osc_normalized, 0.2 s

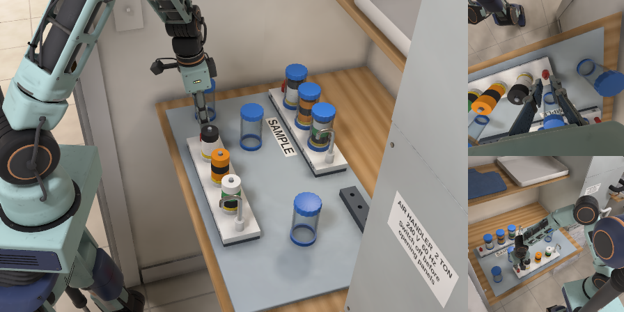R 298 379 110, 12 4 -99, -30 95 0, 20. Base. Camera 430 -692 989, -4 73 -68, 100 6 1

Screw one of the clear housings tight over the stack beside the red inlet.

[0.001, 0.009, 0.223, -0.004, 0.004, 0.096, 0.72, 0.000, 0.000, 0.000]
